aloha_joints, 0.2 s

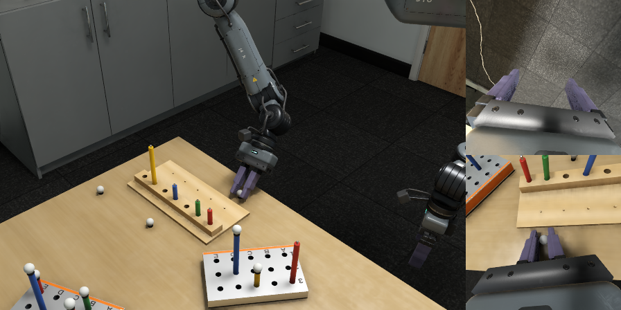R joints 23 73 -101 108 44 -49 -94, 328 -453 760, 65 -32 -69, -43 -90 1, 21. L joints -2 -5 -28 86 -1 -78 102, 383 2 702, 8 -15 -99, -95 27 -12, 94. Torso joints 462. Base. Camera 1294 -296 1594, -79 -15 -59, -19 98 1
[-0.043, -0.080, -0.483, 1.494, -0.019, -1.355, 1.778, 1.00, 0.398, 1.271, -1.757, 1.892, 0.776, -0.850, -1.648, 0.22, 0.462, 0.000, 0.000, 0.000]

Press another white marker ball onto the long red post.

[-0.043, -0.080, -0.483, 1.494, -0.019, -1.355, 1.778, 1.00, 0.398, 1.271, -1.756, 1.892, 0.776, -0.849, -1.647, 0.00, 0.462, 0.000, 0.000, 0.000]
